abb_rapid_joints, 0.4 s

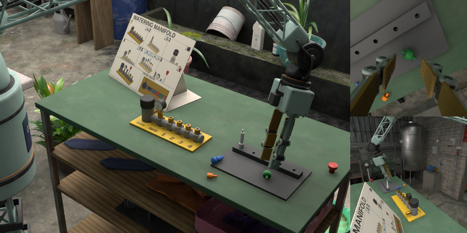R joints 15 65 72 -15 58 -2, 862 -304 82, -29 -15 -95, -4 -98 17, 54. Torso joints 255. Base. Camera 217 -1399 976, 25 82 -52, 96 -29 1
MoveAbsJ [15.2,65.2,71.6,-15.0,58.1,-1.8], vmax, fine, tool0;
g_MoveTo 53.9;
Set_torso [255.4];
Set_base [0.0,0.0,0.0];

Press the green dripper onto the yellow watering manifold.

MoveAbsJ [11.2,69.1,65.1,-23.1,68.9,-9.0], vmax, fine, tool0;
Set_base [0.1,0.0,0.0];
